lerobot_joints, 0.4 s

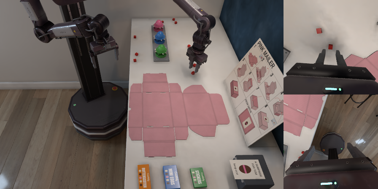R joints 2 -2 -36 110 -1 -113 37, 375 2 985, 0 0 -100, 0 -100 0, 110. L joints 54 41 -61 32 -69 -16 -12, 533 464 849, 0 0 -100, 99 11 0, 34. Torso joints 870. Base. Camera 1199 -263 1698, -57 33 -75, 50 86 -1
{"right_j1.pos": 2.4, "right_j2.pos": -2.1, "right_j3.pos": -36.3, "right_j4.pos": 110.0, "right_j5.pos": -1.0, "right_j6.pos": -113.1, "right_j7.pos": 37.3, "right_grip.pos": 100, "left_j1.pos": 54.1, "left_j2.pos": 40.6, "left_j3.pos": -61.5, "left_j4.pos": 31.9, "left_j5.pos": -68.6, "left_j6.pos": -16.2, "left_j7.pos": -12.5, "left_grip.pos": 31, "t1.pos": 870.2, "forward.pos": 0.0, "left.pos": 0.0, "turn_left.pos": 0.0}

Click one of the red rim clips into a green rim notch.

{"right_j1.pos": 2.4, "right_j2.pos": -2.2, "right_j3.pos": -36.3, "right_j4.pos": 109.9, "right_j5.pos": -1.0, "right_j6.pos": -113.1, "right_j7.pos": 37.2, "right_grip.pos": 100, "left_j1.pos": 54.0, "left_j2.pos": 39.3, "left_j3.pos": -62.1, "left_j4.pos": 29.3, "left_j5.pos": -67.1, "left_j6.pos": -15.5, "left_j7.pos": -14.1, "left_grip.pos": 31, "t1.pos": 870.2, "forward.pos": 0.0, "left.pos": 0.1, "turn_left.pos": 0.0}
